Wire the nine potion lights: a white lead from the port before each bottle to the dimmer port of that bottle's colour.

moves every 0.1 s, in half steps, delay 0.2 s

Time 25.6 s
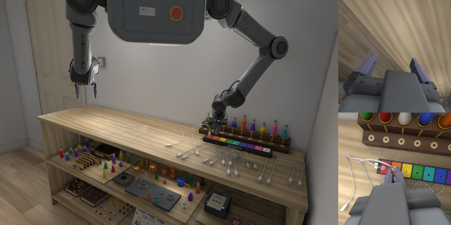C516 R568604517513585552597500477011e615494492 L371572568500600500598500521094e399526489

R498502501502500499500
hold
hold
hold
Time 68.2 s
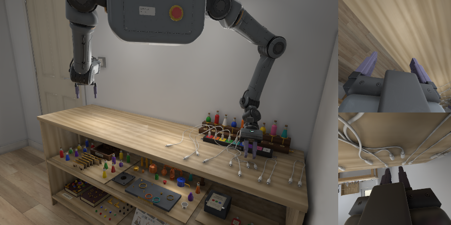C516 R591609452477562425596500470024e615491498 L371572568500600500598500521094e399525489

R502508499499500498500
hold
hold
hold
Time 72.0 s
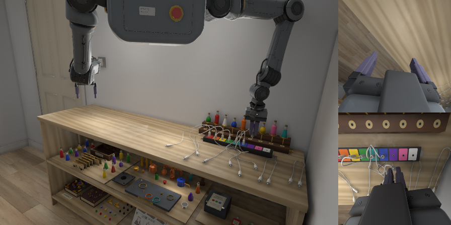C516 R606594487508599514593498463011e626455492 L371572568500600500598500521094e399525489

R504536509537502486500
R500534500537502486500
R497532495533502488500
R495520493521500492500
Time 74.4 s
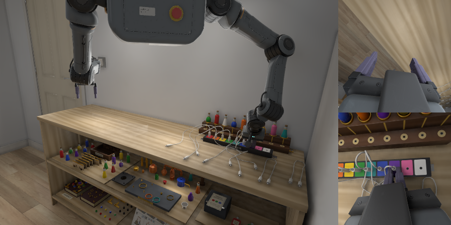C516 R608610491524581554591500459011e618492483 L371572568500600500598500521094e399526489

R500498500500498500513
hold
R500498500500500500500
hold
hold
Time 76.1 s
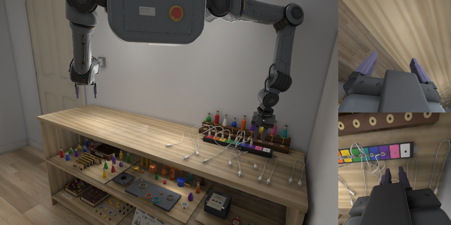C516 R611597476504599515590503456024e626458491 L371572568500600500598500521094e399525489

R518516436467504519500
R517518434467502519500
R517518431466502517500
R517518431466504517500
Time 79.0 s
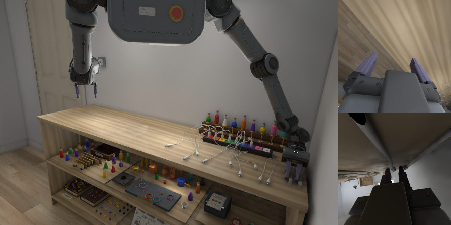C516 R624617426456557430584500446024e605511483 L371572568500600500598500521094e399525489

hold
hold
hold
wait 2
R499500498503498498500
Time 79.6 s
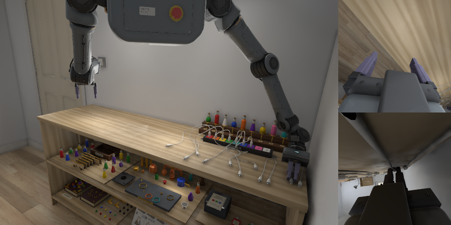C516 R624617426456557431584500446010e605510483 L371572568500600500598500521094e399525489

R499486496513498493500
R498468497519500489500
R504456512526500484500
R502454538530498483500
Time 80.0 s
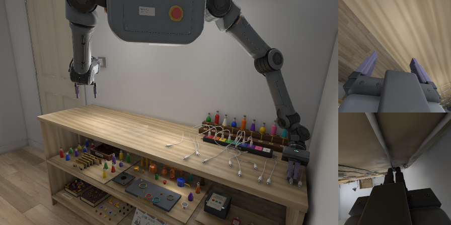C516 R623616425459562434585500447010e609505484 L371572568500600500598500521094e399526489

R501454553533498484500
R500454562533500484500
R500456562532500482500
R499460564533500481500
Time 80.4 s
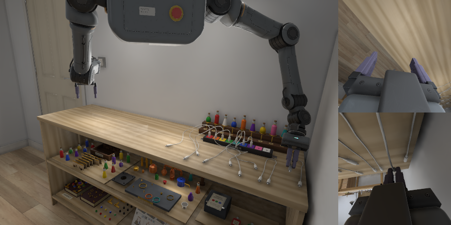C516 R624605434469581450586501449010e623479486 L371572568500600500598500521094e399525489

R500464562534500483500
R501468563533498484500
R502474565532498482500
R502478568532500482500
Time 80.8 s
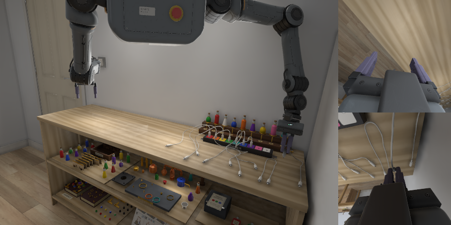C516 R624597448482594472586501449010e626461491 L371572568500600500598500521094e399525489

R502484568532500482500
R502490568533498481500
R501496566533498481500
R501504563533498481500
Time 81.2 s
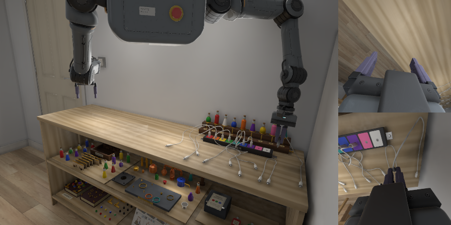C516 R625592463496600495587501450010e625452493 L371572568500600500598500521094e399525489

R500514559532498482500
R500528552532498482500
R500536542533498481500
R498540528533498481500
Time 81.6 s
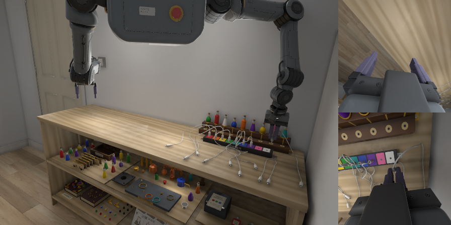C516 R625594477510598519588501452010e626455492 L371572568500600500598500521094e399525489

R497540517533498481500
R495540503533498481500
R495530493527500486500e476590460
R498514494514500492500
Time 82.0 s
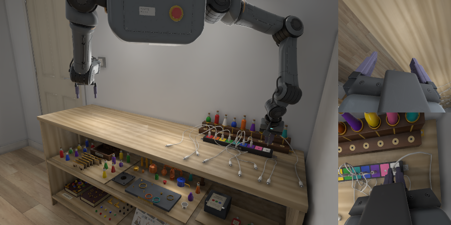C516 R625603483523587543588500453010e625473485 L371572568500600500598500521094e399525489

R501504502
hold
hold
hold
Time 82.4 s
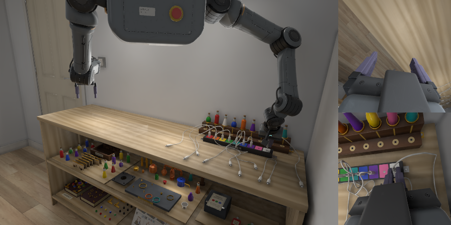C516 R625605482527582551588500453010e621484480 L371572568500600500598500521094e399526489

hold
R500508500
R499514498
R497516500
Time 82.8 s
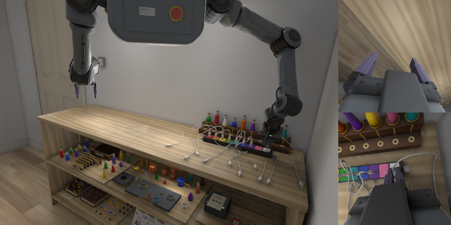C516 R624606482527582551588500453010e621485480 L371572568500600500598500521094e399526489

R499516498
R497516500
R496518498
R496518498
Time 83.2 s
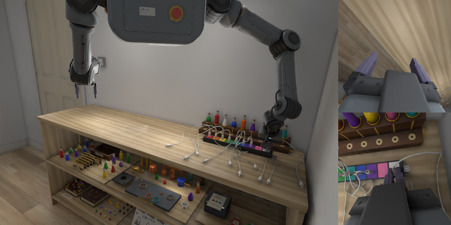C516 R624609482527581551588500453010e620487479 L371572568500600500598500521094e399526489

R494518499
hold
hold
R497506500
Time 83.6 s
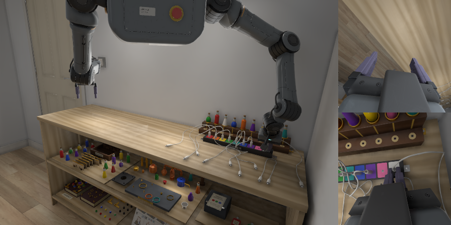C516 R624610482528581552588500453010e620489478 L371572568500600500598500521094e399526489

R498500501
R500498500
hold
hold
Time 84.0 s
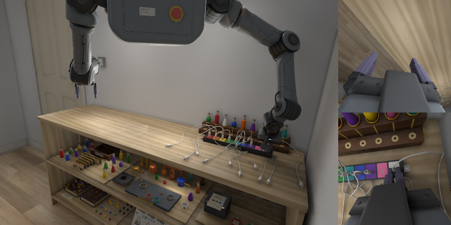C516 R624610482527582551588500453010e620488478 L371572568500600500598500521094e399526489

hold
R500498500500500500513
hold
hold
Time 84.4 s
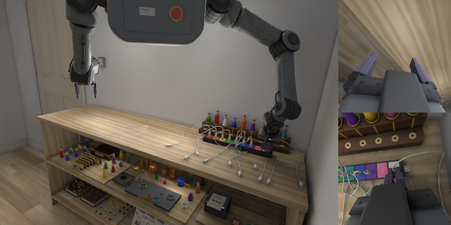C516 R624610482527582551588500453010e620488478 L371572568500600500598500521094e399526489

hold
hold
hold
R498492497493500505500
R495478489479502512500
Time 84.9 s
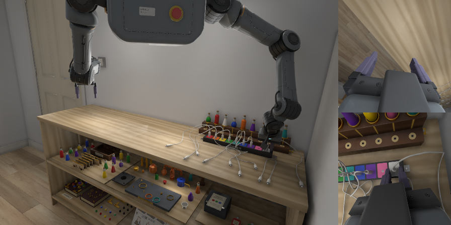C516 R624610482527582551588500453023e620487479 L371572568500600500598500521094e399526489

R493464483471502518500
R486460478470502519500
R481460467468504521500
R476460460466504522500
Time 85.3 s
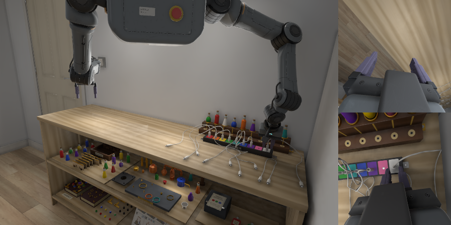C516 R623605480521589540588501452023e624477484 L371572568500600500598500521094e399526489

R475468454468502521500
R472484451468502521500
R468498449468502521500
R471508449467502519500
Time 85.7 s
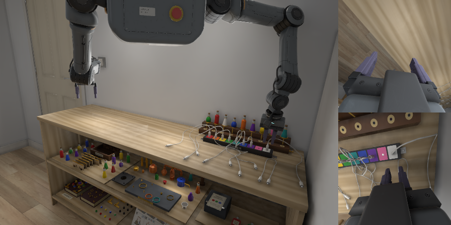C516 R618597471507598517587502450023e626461490 L371572568500600500598500521094e399526489

R469516446467502519500
R469518446468504521500
R469518443468504521500
R470518445468502521500
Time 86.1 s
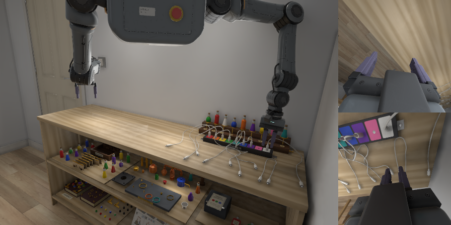C516 R612598460492599492585503448023e626458491 L371572568500600500598500521094e399526489

R468518444468502521500
R466516443467502519500
R466514443467502519500
R468514444468502521500
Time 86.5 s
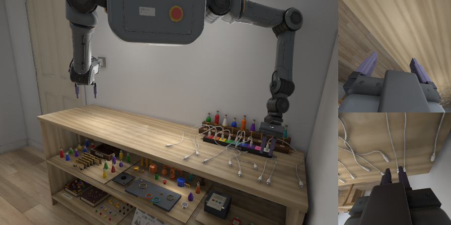C516 R605602447476592469584503445023e625465490 L371572568500600500598500521094e399526489

R469514443468502521500
R469514443468502518500
R473518453468502518500
R483524470468502521500
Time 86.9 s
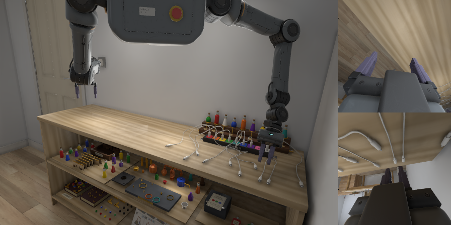C516 R597605434463577449582502443023e623477488 L371572568500600500598500521094e399526489

R492526489476502515500
R497524500489502505500
R500516500
hold
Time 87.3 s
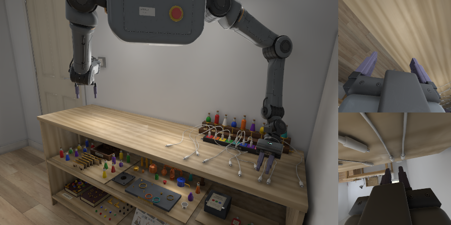C516 R593610427452559435581500441023e617493487 L371572568500600500598500521094e399526489

hold
hold
hold
hold
R502500499
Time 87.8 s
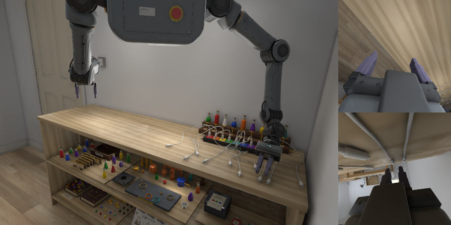C516 R593612427452558434581500441023e616495487 L371572568500600500598500521094e399526489

hold
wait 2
R501510502498498501500
R501520502498496501500
R500524503
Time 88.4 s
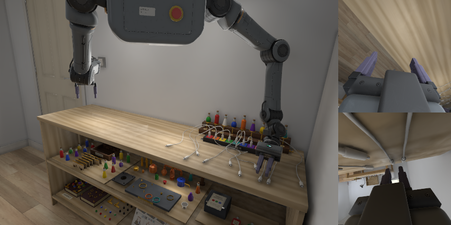C516 R593612427452558434581500441023e616495487 L371572568500600500598500521094e399526489

R500520500
R500512500
hold
hold
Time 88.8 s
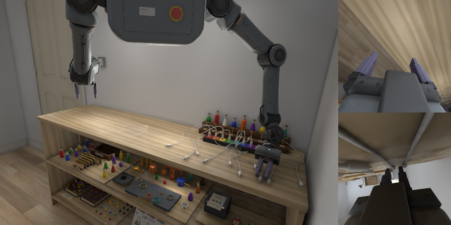C516 R594616428453557433582500442023e613500486 L371572568500600500598500521094e399526489

hold
R500500500500500500477
hold
hold
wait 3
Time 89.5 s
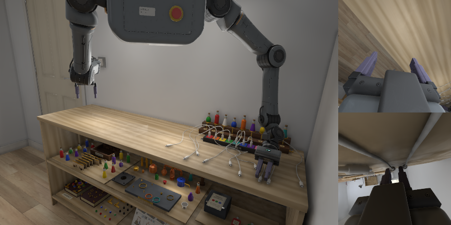C516 R594617428453557433582500442023e612501486 L371572568500600500598500521094e399526489

R500496500503500500500
R500476500514498492500e531446502
R505456507526496484500e551402503
R514448527533498481500e549392507
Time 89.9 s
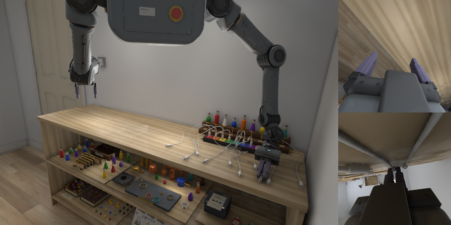C516 R593617428453558433582500442011e613500486 L371572568500600500598500521094e399526489

R518452549533498481500
R521454564532498482500
R523458567532498482500
R525462563532498482500
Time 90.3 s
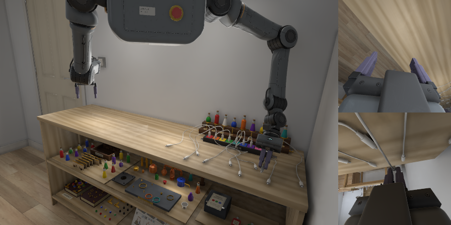C516 R596607433464577447583501445011e622479488 L371572568500600500598500521094e399525489

R524464564533498481500
R525468566533496481500
R526474567532496482500
R526480567532498482500
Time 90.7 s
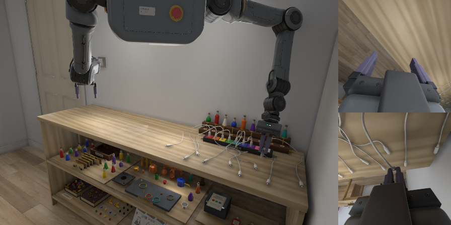C516 R601598448477592467585502447011e625461491 L371572568500600500598500521094e399525489

R526484567534498483500
R528488566533496481500
R526492567533496481500
R526498567533496481500
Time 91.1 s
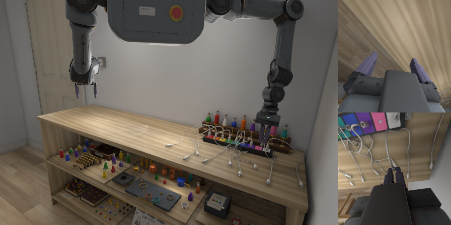C516 R607593463491599491586503450011e626453493 L371572568500600500598500521094e399525489

R523506562533498481500
R521520556533498481500
R519534550533496481500
R515542538533496481500
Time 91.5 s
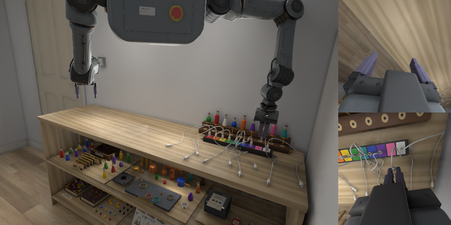C516 R613592478505599516588503453011e626454492 L371572568500600500598500521094e399525489

R509544526533498481500
R503544510533498481500
R497540500529498482500
R495524493518498487500
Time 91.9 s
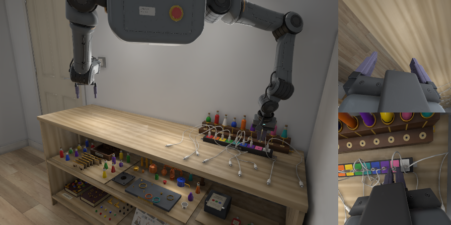C516 R617600486518590539589502455011e625471487 L371572568500600500598500521094e399525489

R498508497
hold
hold
hold
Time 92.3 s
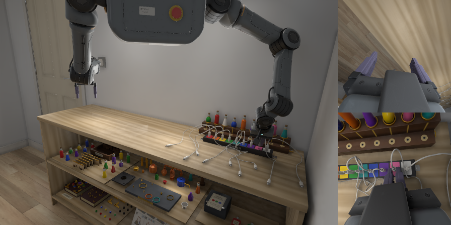C516 R616606486526581552590499457011e621485480 L371572568500600500598500521094e399525489

hold
R500508500
R499516498
R497518500
